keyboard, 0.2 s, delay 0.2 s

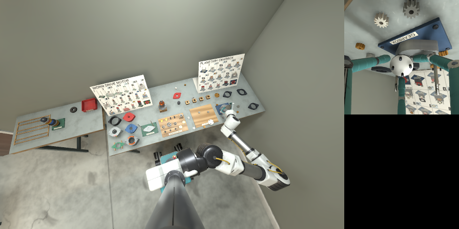R 511 957 438, 33 64 69, -71 -32 63, 54, tips 0 -33 199, 28 17 199, -29 17 199. Base. Camera 1010, 0 93 36, 100 1 0

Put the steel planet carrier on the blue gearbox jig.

> f1
